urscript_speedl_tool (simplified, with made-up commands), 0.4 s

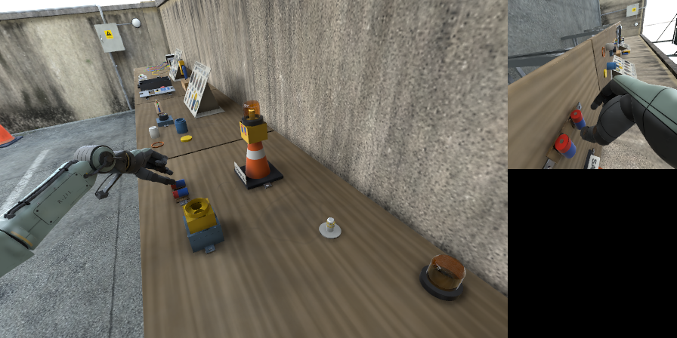R -334 446 702, 65 71 28, -39 0 92, 27, tips 19 24 149, 20 89 150, 8 52 90, -13 49 80. Base. Camera 503, -5 53 84, 100 9 0

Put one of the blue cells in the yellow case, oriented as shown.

speedl(in_tool([0.018, 0.001, 0.018, 0.00, 0.00, 0.00]), a=5)
rq_move(212)
set_thumb([-0.001, 0.016, 0.001])
set_index([0.000, -0.010, 0.000])
set_middle([0.000, 0.000, 0.000])
set_ring([0.000, 0.000, 0.000])
set_base([0.000, 0.000, 0.000])
